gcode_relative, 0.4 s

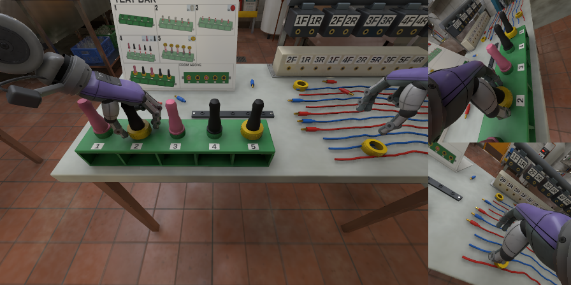R 480 -358 920, 0 1 -100, 100 -5 0, 59, tips 15 10 124, 24 84 126, 6 84 125, -10 40 66. L 478 176 889, 0 0 -100, -49 87 0, 56, tips 15 -11 125, 23 -82 125, 6 -82 125, -10 -40 66. Base. Head 0 50. Camera 198 0 1168, 64 0 -77, 0 -100 0

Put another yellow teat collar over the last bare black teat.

T1 G91 G1 X-0.1 Y-63.2 Z-40.5 A0.1 B-0.3 C13.6 S59.4
T2 G91 G1 X0.0 Y0.0 Z0.0 A0.0 B0.0 C0.0 S56.0
